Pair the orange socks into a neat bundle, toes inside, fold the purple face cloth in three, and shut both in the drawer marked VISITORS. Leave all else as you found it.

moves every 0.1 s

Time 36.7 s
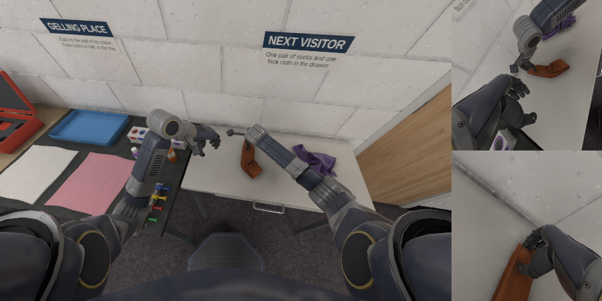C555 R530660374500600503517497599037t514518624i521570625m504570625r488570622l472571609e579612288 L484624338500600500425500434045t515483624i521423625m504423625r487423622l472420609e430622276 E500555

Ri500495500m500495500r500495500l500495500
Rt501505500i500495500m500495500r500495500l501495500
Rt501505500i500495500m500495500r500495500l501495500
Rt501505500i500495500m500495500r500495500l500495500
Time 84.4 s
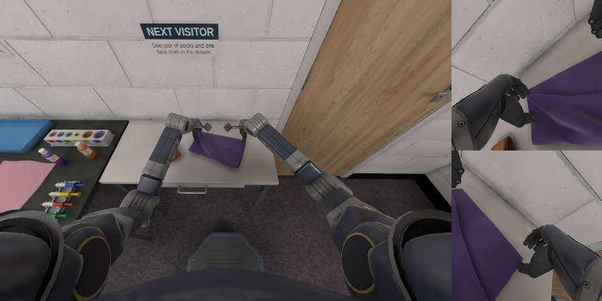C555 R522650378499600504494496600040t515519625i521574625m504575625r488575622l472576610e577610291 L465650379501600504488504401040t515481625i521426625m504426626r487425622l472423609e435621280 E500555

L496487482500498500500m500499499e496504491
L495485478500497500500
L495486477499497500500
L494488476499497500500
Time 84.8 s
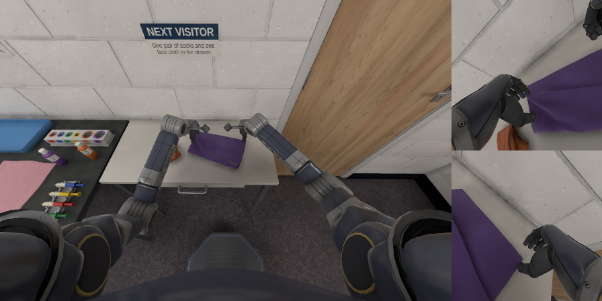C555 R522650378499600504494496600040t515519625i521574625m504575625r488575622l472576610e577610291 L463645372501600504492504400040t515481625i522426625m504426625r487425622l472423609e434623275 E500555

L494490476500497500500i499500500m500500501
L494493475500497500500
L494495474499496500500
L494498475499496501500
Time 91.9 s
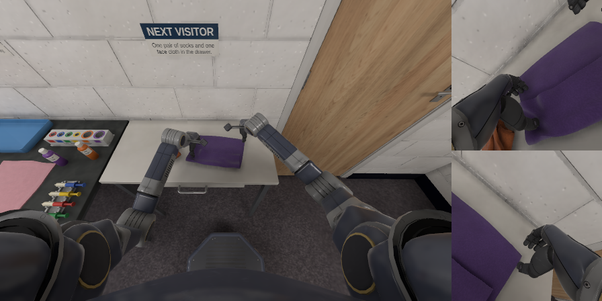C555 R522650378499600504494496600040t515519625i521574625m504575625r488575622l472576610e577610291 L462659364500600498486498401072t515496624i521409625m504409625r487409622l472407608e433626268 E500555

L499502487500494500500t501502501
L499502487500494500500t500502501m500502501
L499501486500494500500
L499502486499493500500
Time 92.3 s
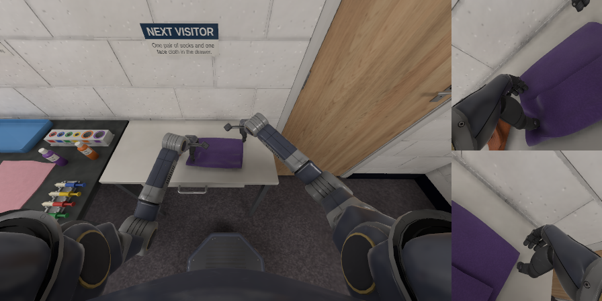C555 R522650378499600504494496600040t515519625i521574625m504575625r488575622l472576610e577610291 L461659359500600498494498400072t515497625i521410625m504410626r487409622l472407608e436628263 E500555

L499502487499494500500t500498500i500503500r500506500l500506501
L500502491500496500500t500489500i500507500m500503499
Lt500481499i500511500m500506499
Lt501482499i500510500m500506499r500503500l500502500
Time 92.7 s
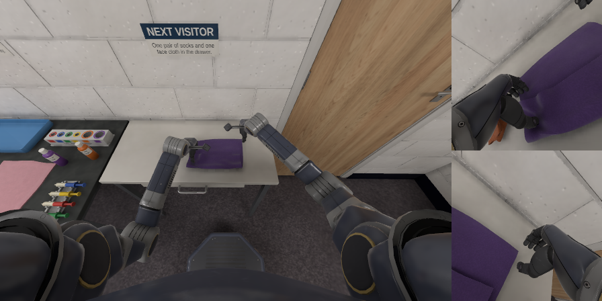C555 R522650378499600504494496600040t515519625i521574625m504575625r488575622l472576610e577610291 L461659356500600498499498400061t515490625i521416625m504413625r487415622l472413609e437629260 E500555

Lt501489499i500507500m500506500r500506500l500505500
Lt500495499i500507500m500508500r500510500l500510500
Lt500498499m500507500r500510500l500510500
Lt500500499m500506501r500508500l500507500
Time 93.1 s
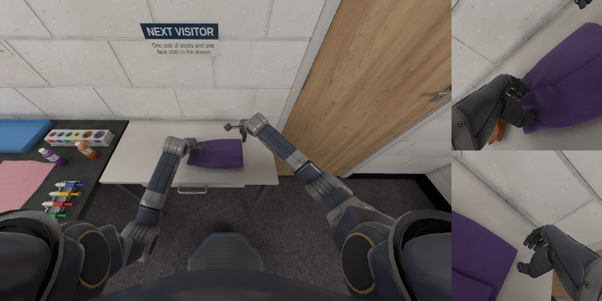C555 R522650378499600504494496600040t515519625i521574625m504575625r488575622l472576610e577610291 L461660356500600497499497400043t515480624i521423625m504420625r487422622l472421609e437629260 E500555

Li500503500m500504500r500506500l500505500
L499497500t500501501r500504500l500504500
R499500499 L499483502m500502500r500503500
R497500498 L499472508501500500500t500497500i500503499m500502500l500502500
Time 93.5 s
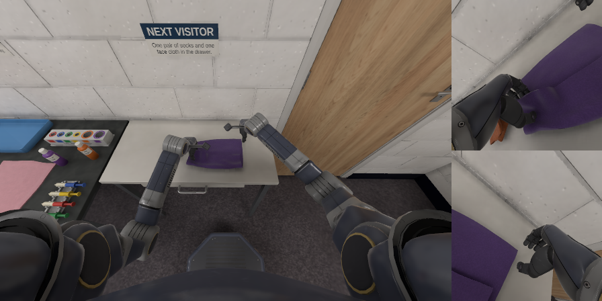C555 R522650378499600504494496600040t515519625i521574625m504575625r488575622l472576610e577610291 L461657356500600497499497400040t515481624i521427625m504426625r487430622l472428609e436629261 E500555

R492499497500499500500 L497476522502503500500t500499500i500499500m500500501r500495500l500495500
R488499495 L495487534503505500500e486486532
R491499496500499500500 L495494529503504500500t500501500m500499500
L497498513t500501500
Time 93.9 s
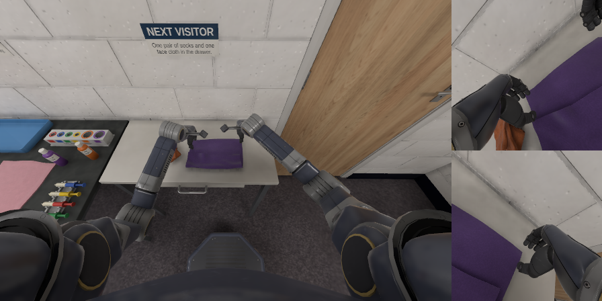C555 R519650377499600504493496600040t515519625i521574625m504575625r488575622l472576610e575610292 L460650368500600500494500400039t515480624i521426625m504426626r487426622l472424609e432624272 E500555

R499499498
hold
hold
hold
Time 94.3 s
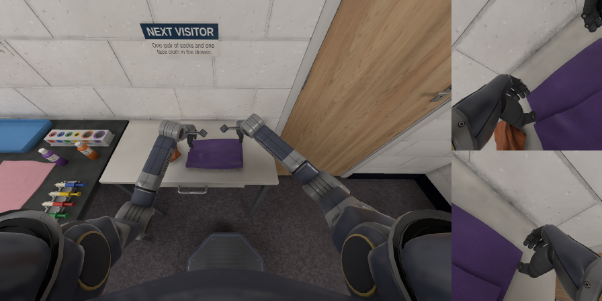C555 R518650377499600504492496600040t515519625i521574625m504575625r488575622l472576610e575610292 L460650369500600501494501400040t515480624i521426625m504426625r487425622l472424609e432624273 E500555

R498505501500499500500 L499504511501500500500
R496510503500497500500 L498509521502500500500
R497514502 L498513519502500500500
R499516501 L499515510
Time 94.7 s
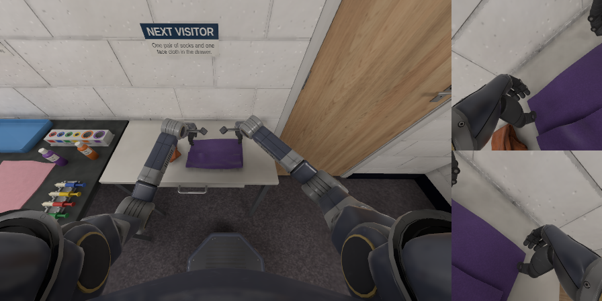C555 R517654377499600503490497599040t515519625i521574625m504575625r488575622l472576610e574611292 L459654375500600502494502400040t515480624i521426625m504425625r487425622l472423609e432622276 E500555

R499518499 L500517503
R500518498500499500500 L500517500
R500511498 L500511499
hold
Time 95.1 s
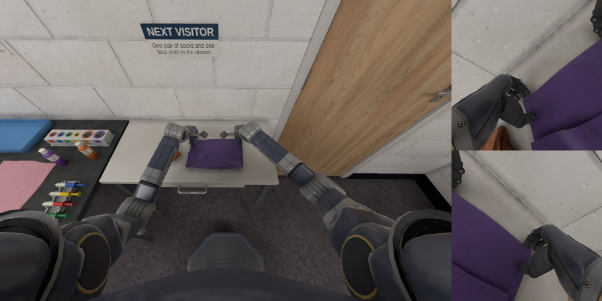C555 R517660378499600503489496599041t515519625i521574625m504575625r488575622l472576610e573612291 L459660377500600503494503400040t515481624i521426625m504425625r487425622l472423609e432623276 E500555

hold
Rt500505500i500496500m500496500r500496500l500497500 Lt500497500i500504500m500504500r500504500l500504500
Rt500506500m500495500r500495500l500496500 Lt500496500i500505500r500505500l500505500
Ri500496500m500495500r500495500 Li500505500m500504500r500505500l500505500
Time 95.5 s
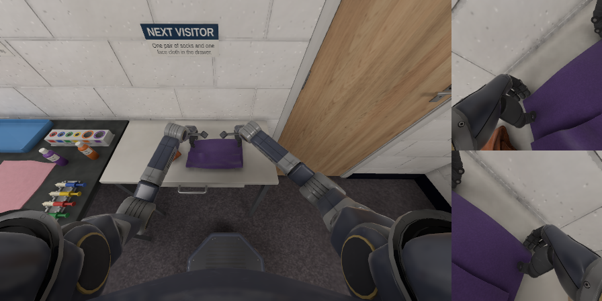C555 R517660378499600503489497599036t515521625i521571625m504572625r488572622l472574610e573612291 L459660377500600503494503400036t515480624i521429625m504428625r487428622l472427609e432623276 E500555

R501504500t500506500i500496500m500495500r500495500l500496500 Lt500496500i500505500m500505500r500505500l500505500
Rt501505500i500496500m500495500r500495500l500496500 Li500505500r500505500l500505500
Rt501505500i500496500m500495500r500495500l500495500 Lt500496500i500505500m500505500r500505500l500505500
Rt501506500i500496500m500495500r500495500l500495500 Li500505500m500505500r500505500l500505500
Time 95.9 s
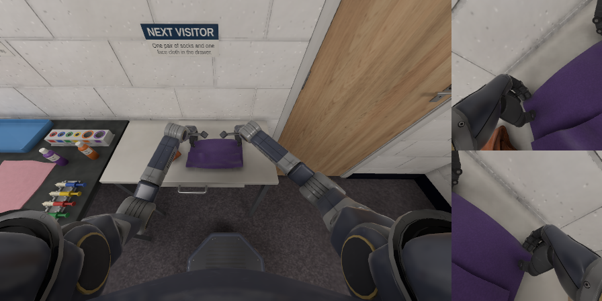C555 R517660378499600503489497599027t515524625i521567625m504565625r488566622l472569610e573612292 L459660377500600503494503400028t515477624i521435625m504433625r487434622l472433609e432623277 E500555

Rt500506500i500496500m500495500r500495500l500494500 Lt500496500i500505500m500505500r500505500l500505500
Rt500506500i500496500m500495500r500495500l500494500 Lt500496500i500505500m500505500r500505500l500505500
Rt500507500i500495500m500495500r500495500l500494500 Lt500495500i500505500m500505500r500505500l500505500
Rt501507499i500495500m500495500r500495500l500494500 Li500506500m500505500r500505500l500505500
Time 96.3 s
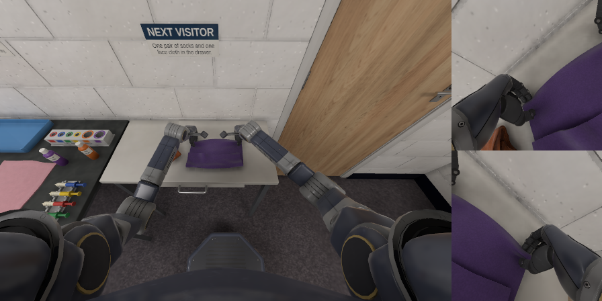C555 R517660378499600503489497599017t514529625i521562625m504559626r488560622l472562610e573612292 L459660377500600503494503400019t514475624i521441626m504440625r487441622l472439609e432623277 E500555

Rt501508499i500495500m500495500r500495500l500494500 Lt501495500i500506500m500505500r500505500l501505500
Rt501505499i500495500m500494499r500495500l501494500 Lt501494500i500506500m500505500r500506500l501505500
Rt500501500i500495500m500493499r500495500l501494500 Lt501494500i500507499m500505500r500506500l500505500
Ri500494500m500493499r500495500l500494500 Lt500498500i500507499m500505500r500506500l500505500
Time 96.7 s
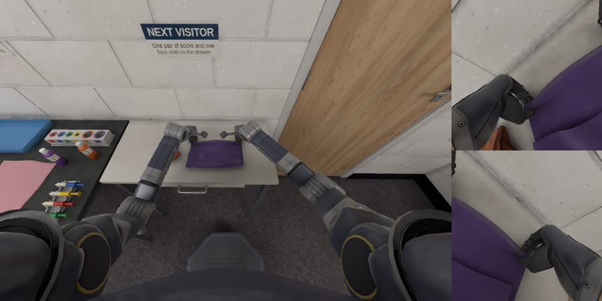C555 R517660378499600503489497599010t515532625i521557626m504556627r488553622l473554610e573612292 L459660377500600503494503400012t515472625i521446626m504445626r487448622l472445609e432623277 E500555

Ri500494500m500492499r500495500l500495499 Li500507498m500506499r500506500l500505500
Ri500493499m500497498r500495500 Li499503499m500507499l500504500
Ri500492498 Lm500507499
Rt501515496i499492497m501494497 Lt501484497i499507498m500504498
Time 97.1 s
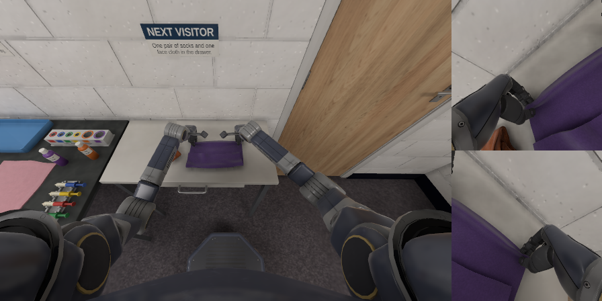C555 R517660378499600503489496599007t515531625i521551626m504554626r488548622l472549609e573612291 L459660377500600503494503400010t515474625i521449626m504448627r487453622l472450609e432623276 E500555

Rt502525491i499488495m501490496 Lt502473492i499514495m501507496
Rt504533486i498484492m501487494 Lt503465486i498518492m501509494
hold
Lt502467487i497518492m501509496
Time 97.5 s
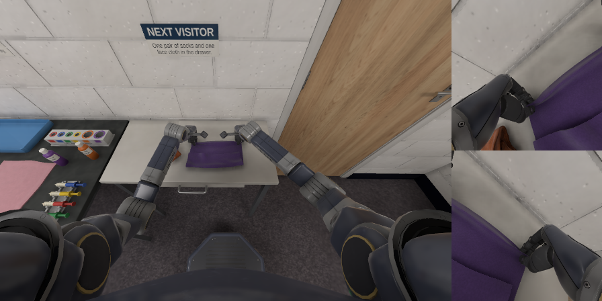C555 R517660378499600503489496599003t516534624i522551626m504552626r488547622l472549609e573612291 L459660377500600503494503400003t517468624i522450625m504451625r487453622l472451609e432623276 E500555

hold
hold
Lt502467486i498519491m499510495
R500496496i497482492 L500496495500500500500
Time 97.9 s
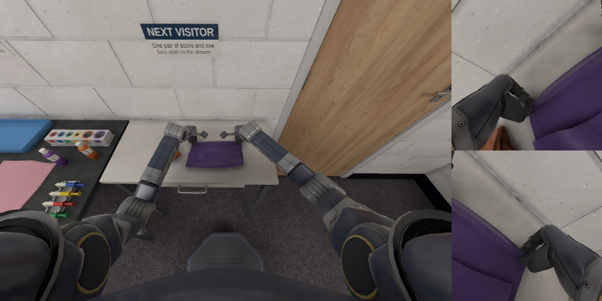C555 R517660378499600503489496599003t516534624i522552626m504552626r488547622l472549609e573612291 L459660377500600503494503400003t516468625i521450625m503451626r487453622l472451609e432623276 E500555

R500484491 L500483490
R501475483e509500495 L500475483
R501475474t503531487e510503491 L500475473t503467486
R501482468m501488495e508508485 L501482466
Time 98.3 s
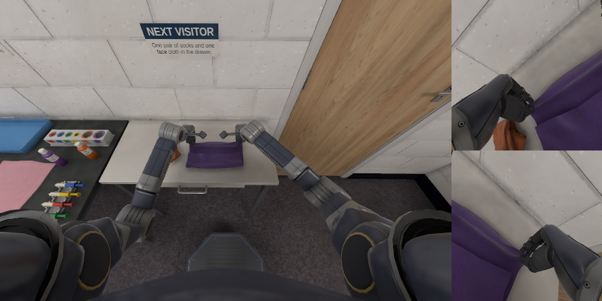C555 R517651369499600504489496599002t516535624i522552626m504552626r488547622l472549609e576613288 L459651368500600504494504400002t516468625i521450626m502451625r487453622l472451609e432625271 E500555

R501490465e505511481 L501490463
R501498465e504513478 L500498464
R501505467i497481491 L501505466
R501512471t503531486 L501512470
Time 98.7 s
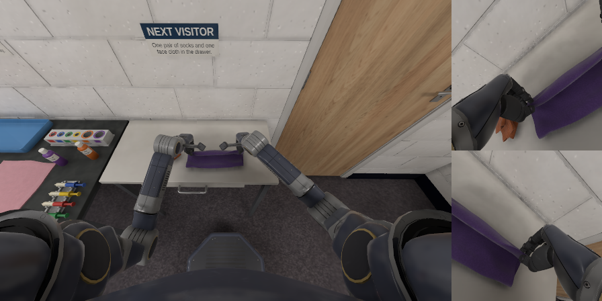C555 R517651355499600504489496599002t516535625i522552626m505552627r488547622l472549609e578619277 L459650353500600504494504400002t516468625i521450626m502451625r487453622l472451609e437630257 E500555

R500517477m500487493 L501516476
R500514484t502528488i497484493m499490494r500502500l499502501 L500514484t502470488i498516493m503507496r500498500l500498500
R500507493t500514495i498497498m498501497r499508500l498507501 L500507493t500485495i499500499m502497499r499489501l499493501
Rt499496499i499512500m498511498r499518501l499516501 Lt499502499i500487500m500485500r500480500l499482501
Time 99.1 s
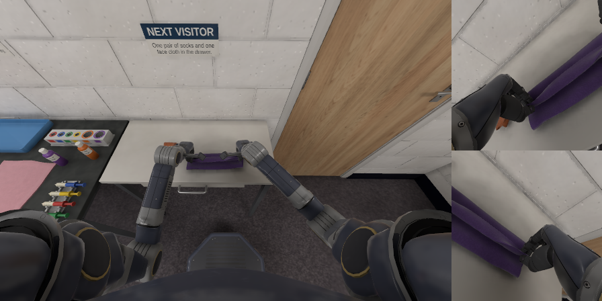C555 R517655350499600504489496599004t515536624i521554626m503555626r487552622l471554610e577623269 L459655348500600503494503400004t516466624i520447626m503447626r487447622l471446610e442631248 E500555

Rt500489500i501512499m501512498r500520500l500519500 Lt499508500i501482501m501485500r500480500l500481500
Rt499486501i500517499m501515499r501514500l501513500 Lt498512500i500480499m501483499
Rt499490500i500510499m500510500r501507499l501508499 Li500490499m501491499l501493499
Rt500497500i500505500m500504500 Lt500503500i500498499m500496500
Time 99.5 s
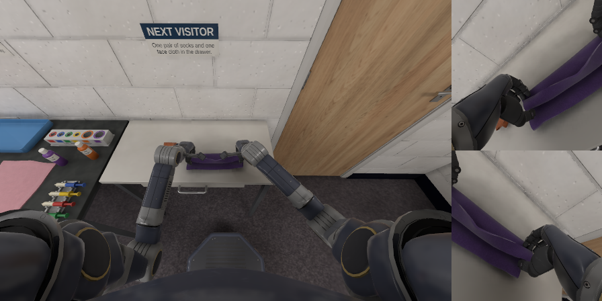C555 R517655350499600503489497599032t515523624i521570625m504571625r488569622l472570609e577623269 L459655348500600503494503400032t515477624i521429625m504430625r487431622l472429609e442631248 E500555

L500500499
Rt500501500m500499500
Rt500502500m500501500r500498500l501498500
Rt500506499i500498500m499500500r500496500l501496500
Rt501511498i500496499m500499500
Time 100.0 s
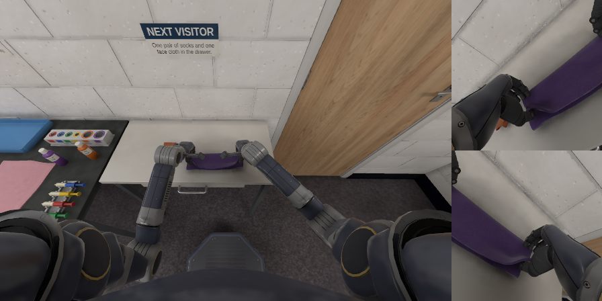C555 R517655350499600503489497599030t515525624i521570625m504570625r488568621l473570609e577623269 L459655348500600503494503400031t515476624i521430625m504430625r487431622l472428609e442631248 E500555

Rt501512498i500495499m500497500
Rt501508498r500498500l500498500
Rt499491502i500503501m500500501r500504500l500504500
R500499498
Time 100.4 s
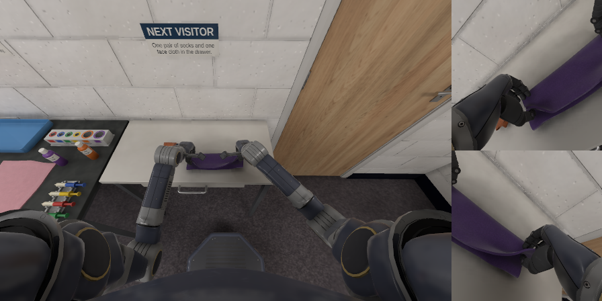C555 R517655350499600503489497599017t516534622i521566625m504568625r488566621l473568609e577623269 L459655348500600503494503400031t515476624i521430625m504430625r487431622l472428609e442631248 E500555

hold
hold
hold
hold
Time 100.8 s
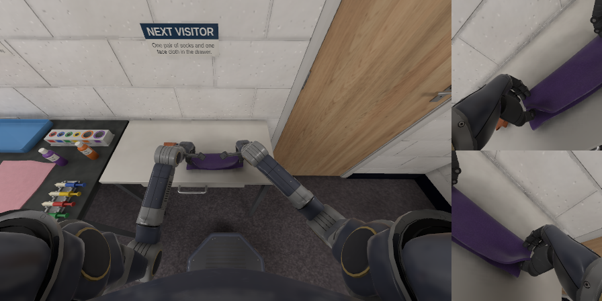C555 R517655350499600503489497599029t515525625i521569625m504569626r488570621l473572609e577623269 L459655348500600503494503400031t515476624i521430625m504430625r487431622l472428609e442631248 E500555

R500484499 L500485499
R500471499501500500500t500497500i500503500m500503500r500503500l500503500 L499471500500502500500t500504500i500496500m500496500r500495499l500495500
R501469499506501500500e505495506 L497468504500507500500t500513500i500487500m500487500r500488500l501488500
R502475500510501501500r500502500 L495472507499514500500t500520500i500480500m500481500r501483500l501483500
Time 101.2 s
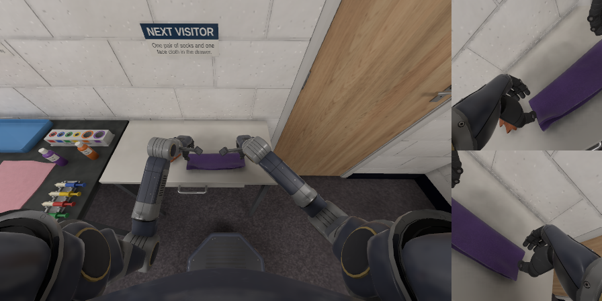C555 R518645350499600509490491599034t515522624i521572625m504571626r488572621l473574609e578622272 L459645349500600503486503401047t515484624i521422625m504422625r487422622l472420610e439631254 E500555

R504480500514501501500 L493475509499519500500t500525500i500475500m500478500r500478500l500481497
R505483500516501501500 L492478511498521500500t500524499i500476499m500475500r500474499l500483494e475488530
R504484500516501501500 L492479512498522500500t500517498l499486493e473485532
R504485501515501502500 L492480511499520500500
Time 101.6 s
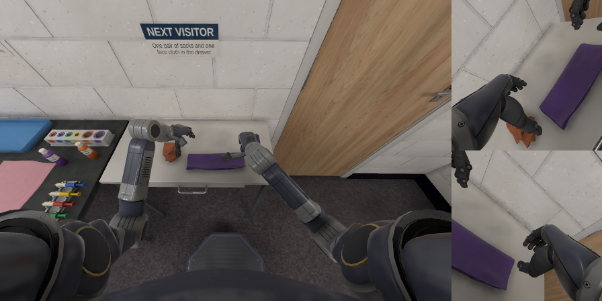C555 R520637352497595532491468594035t515522624i521572625m504572626r488572621l473575609e577626262 L455635354500600500456501410096t515511623i521395624m504395626r487395621l473401605e429626266 E500555

R502491500510501501500 L495487506500512500500r500497500
R501496499 L498495501500504500500
hold
L501500499500500500500
hold
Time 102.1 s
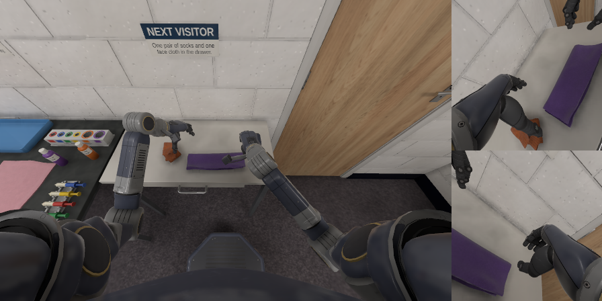C555 R520635352497593537492463592035t515522624i521572625m504572626r488572621l473575609e575627257 L455633355500600500449500414096t515512623i521395625m504394626r487393622l472399604e426623271 E500555

hold
L500499499
hold
hold
hold
hold
Ll500497498
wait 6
B496504500
B489513500
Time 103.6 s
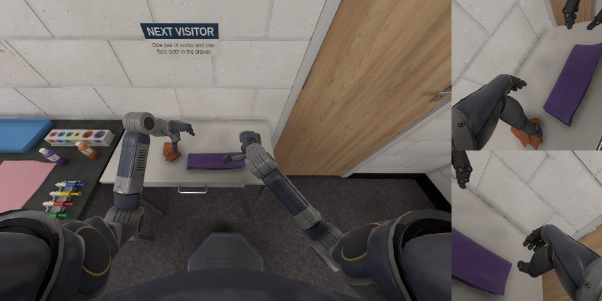C555 R520636352497593537492463593035t515522624i521572625m504572626r488572621l473575609e575627256 L454633355500600500450500414096t515512623i521395625m504394626r487393622l473399604e425623270 E500555

B480524499
R496498496 B472533498
B465541499
B462545499
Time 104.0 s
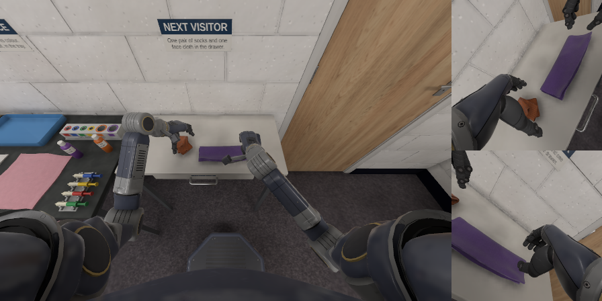C555 R519635352497593537492463592035t515522624i521572625m504572626r488572621l473575609e578627258 L454633355500600500450500414096t515512623i521395625m504394626r487393622l473399604e428623272 E500555

B461546498
B462544498
B466540499
B472534499
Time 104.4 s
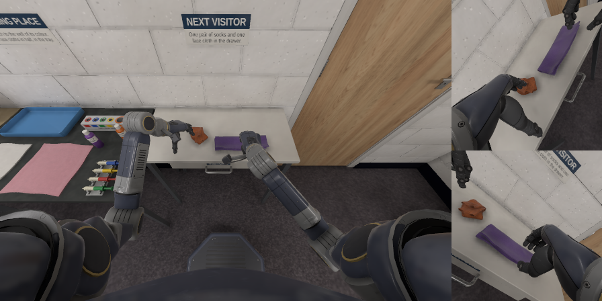C555 R520635352497593537492463592035t515522624i521572625m504572626r488572621l473575609e576627257 L455633356500600500450500414096t515512623i521395625m504394626r487393622l473399604e426623271 E500555

B479525499
B487515499
hold
hold
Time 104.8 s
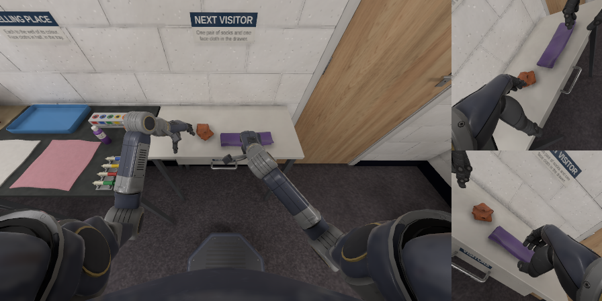C555 R521635353498593537492463592035t515522624i521572625m504572626r488572621l473575609e577627258 L455633356501600500450501414096t515512623i521395625m504394626r487393622l473399604e427623272 E500555

hold
hold
hold
hold
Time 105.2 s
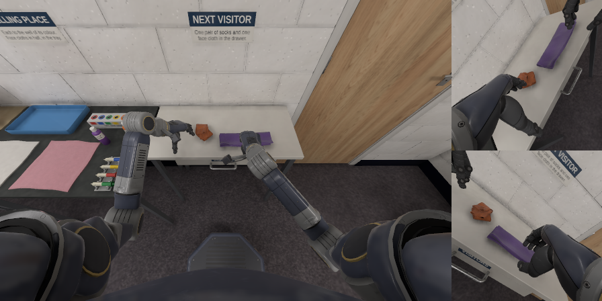C555 R520636352497593537492463593035t515522624i521572625m504572626r488572621l473575609e575627256 L454633355500600500450500414096t515512623i521395625m504394626r487393622l473399604e425623270 E500555

hold
hold
hold
hold
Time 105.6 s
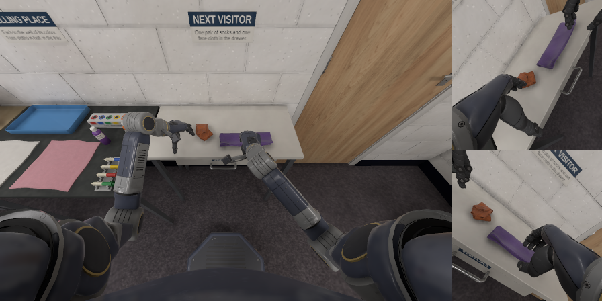C555 R520636352497593537492463593035t515522624i521572625m504572626r488572621l473575609e576627257 L455633355500600500450500414096t515512623i521395625m504394626r487393622l473398604e426623271 E500555

hold
hold
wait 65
R500499499
R499499500501501501500
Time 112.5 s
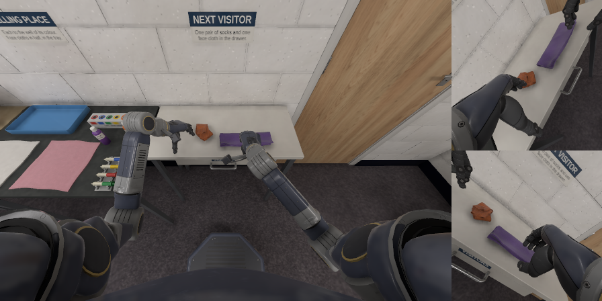C555 R520636352497593537492463593035t515522624i521572625m504572626r488572621l473575609e576627257 L455633355500600500450500414096t515512623i521395625m504394626r487393622l472397603e426623271 E500555

R496498501502502502500
R493497503503502502500e491503500
R492496505504503503500e487504499
R490497504504505504500e484504497
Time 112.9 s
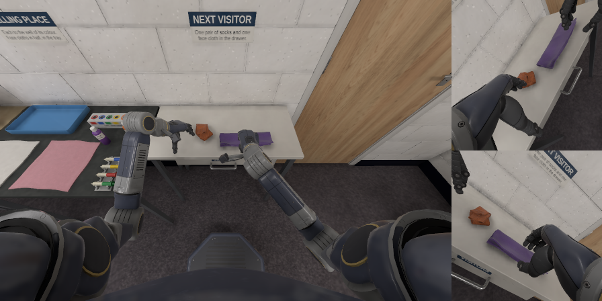C555 R517634354495591541497459591035t515522624i521572625m504572626r488572621l473575609e572628256 L455633355500600500450500414096t515512623i521395625m504394626r487393622l472397603e426623271 E500555

R488500503505506505500e482505495
R487502502506506505500e481505492
R486505500505505505500e481505489
R486509496505505504500e481504486
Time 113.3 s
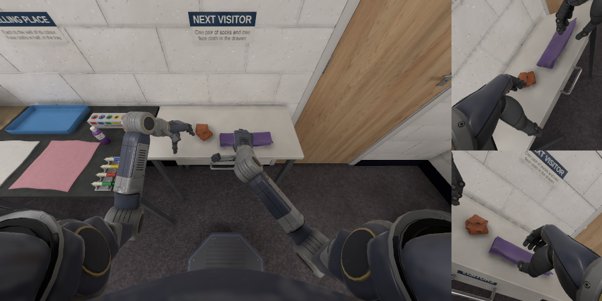C555 R512635355493588547507453588035t515522624i521572625m504572626r488572621l473575609e564631253 L455633355500600500450500414096t515512623i521395625m504394626r487393622l472397603e426623271 E500555

R487514492504505503500e483503482
R488517488504504502500e486502480
R489521485504503501500e489501478
R491525482503501499500
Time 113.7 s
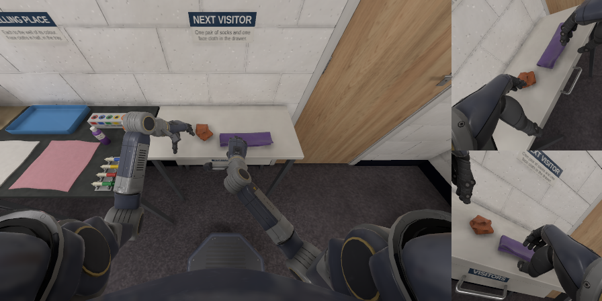C555 R507642352493585552514449585035t515522624i521572625m504572626r488572621l473575609e557632244 L455633355500600500450500414096t515512623i521395625m504394626r487393622l472397603e426623271 E500555

R493527479502500497500
R496527478502499496500e501499479
R497526477502498496500e505498480
R499526477502496496500e507497481
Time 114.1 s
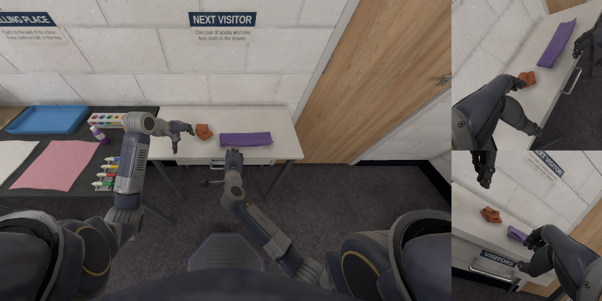C555 R504654342496583556511445583035t515522624i521572625m504572626r488572621l473575609e558631234 L455633355500600500450500414096t515512623i521395625m504394626r487393622l472397603e426623271 E500555

R502524479501496495500e507497484
R502520482501496495500e507497488
R502516485501497496500e507498491
R502512488501497497500e506498493
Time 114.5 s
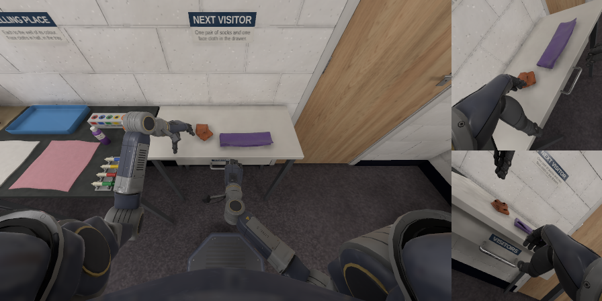C555 R504664335499582557502443582035t515522624i521572625m504572626r488572621l473575609e561630228 L455633355500600500450500414096t515512623i521395625m504394626r487393622l472397603e426623271 E500555

R502508492e504499496
R502504496500499499500
R501501498
hold
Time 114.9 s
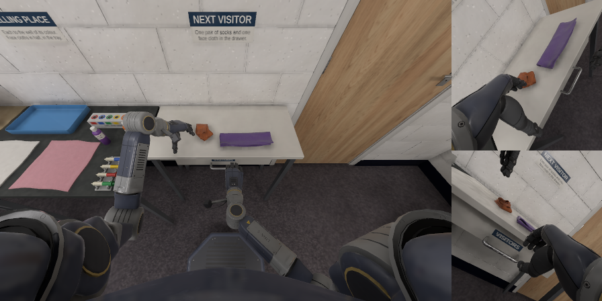C555 R505666333500582557499443582035t515522624i521572625m504572626r488572621l473575609e562629227 L455633355500600500450500414096t515512623i521395625m504394626r487393622l472397603e426623271 E500555

hold
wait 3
R499500499 L501499501500502500500
R497505501502500500500 L506501513502511501500
R495510503504500500500 L512502526503522503500
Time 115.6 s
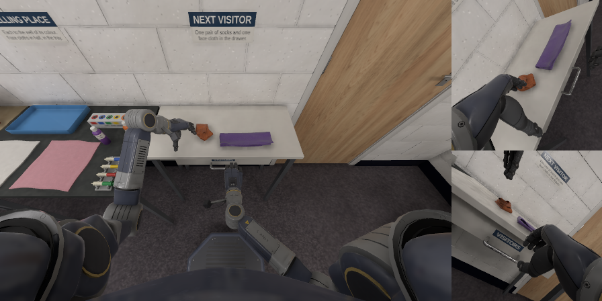C555 R504667334500581559499441581035t515522624i521572625m504572626r488572621l473575609e562629228 L456634360499600502440501420096t515512623i521395625m504394626r487393622l472397603e425622274 E500555

R494513503505500500500 L514503533504527503500
R494514504505500500500 L514503534504527503500
R493513504504500500500 L514504533504527503500
R493513506504500500500 L515505533504526503500
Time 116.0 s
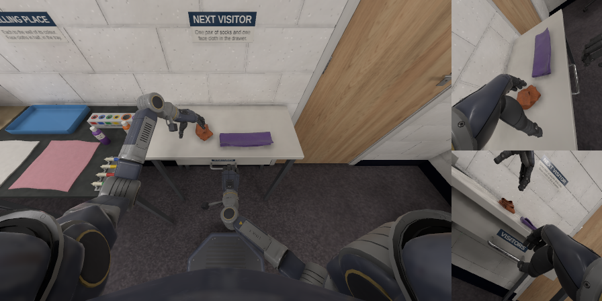C555 R501673335500577564499436577035t515522624i521572625m504572626r488572621l473575609e561631233 L462636375496600507413500451096t515512623i521395625m504394626r487393622l472397603e422611289 E500555

R494514510505500500500 L515509533505517502500
R494515513505501500500 L515513534505507502500
R493515516504500500500 L515517535505501502500
R494514517504500500500 L515518532505500502500
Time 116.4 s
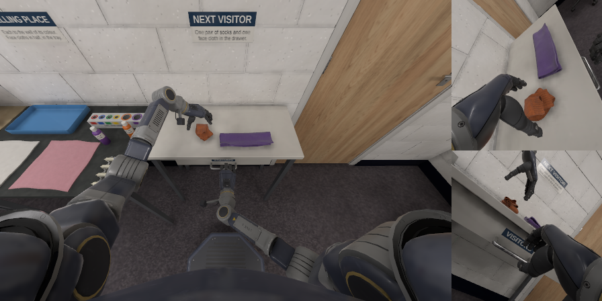C555 R498679341500572569499431572035t515522624i521572625m504572626r488572621l473575609e557632242 L467641388494599513408500461096t515512623i521395625m504394626r487393622l472397603e428602301 E500555

R497509511 L509512519
R499502503501500500500 L503503506502499500500
R500499498
hold
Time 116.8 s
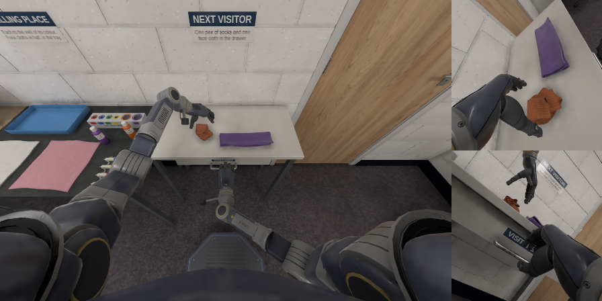C555 R497681344500571571500429571035t515522624i521572625m504572626r488572621l473575609e555632246 L470644394493599516408500461096t515512623i521395625m504394626r487393622l472397603e432599303 E500555

hold
L501500499
hold
R501500500 L502500499
